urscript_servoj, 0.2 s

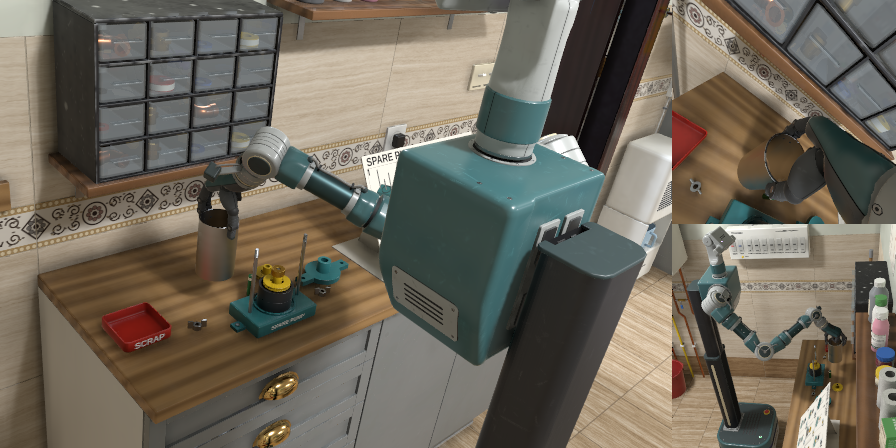R joints 42 14 -40 87 14 -82 38, 643 -34 1037, 0 -1 -100, 100 1 0, 72, tips 15 6 124, 24 92 125, 6 93 125, -10 43 56, -22 42 51. Torso joints 869. Base. Camera -349 691 1721, 60 -65 -47, -66 -73 15
servoj([0.7403, 0.2490, -0.7060, 1.5170, 0.2430, -1.4289, 0.6599])
rq_move(65)
set_thumb([0.015, 0.006, 0.124])
set_index([0.024, 0.092, 0.125])
set_middle([0.006, 0.093, 0.125])
set_ring([-0.010, 0.043, 0.056])
set_little([-0.022, 0.042, 0.051])
set_torso([0.869])
set_base([0.000, 0.000, 0.0000])

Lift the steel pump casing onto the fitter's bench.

servoj([0.6915, 0.2194, -0.7335, 1.4291, 0.1868, -1.3122, 0.6829])
rq_move(104)
set_thumb([0.017, 0.044, 0.118])
set_index([0.023, 0.073, 0.125])
set_middle([0.006, 0.075, 0.123])
set_little([-0.021, 0.041, 0.051])
set_base([0.000, 0.000, 0.0004])
